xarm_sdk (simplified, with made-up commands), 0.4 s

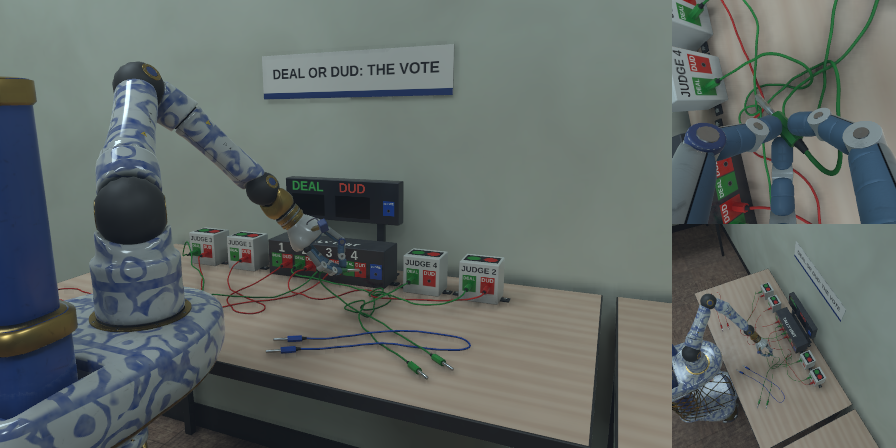R 540 -127 115, 37 -54 -76, -43 62 -65, 9, tips 0 -11 144, 13 5 144, -12 5 144. Base. Camera -575 -671 489, 88 43 -21, 44 -90 -2
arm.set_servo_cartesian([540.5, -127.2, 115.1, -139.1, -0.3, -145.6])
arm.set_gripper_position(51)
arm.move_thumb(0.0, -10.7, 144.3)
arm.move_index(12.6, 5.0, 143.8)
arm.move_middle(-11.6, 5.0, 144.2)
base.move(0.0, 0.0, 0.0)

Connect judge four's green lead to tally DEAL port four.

arm.set_servo_cartesian([602.1, -84.0, 96.9, -138.9, -0.1, -112.0])
arm.set_gripper_position(0)
arm.move_thumb(0.0, -10.8, 144.5)
arm.move_index(-1.4, 3.9, 137.8)
arm.move_middle(2.4, 3.0, 137.2)
base.move(0.1, 0.0, 0.0)
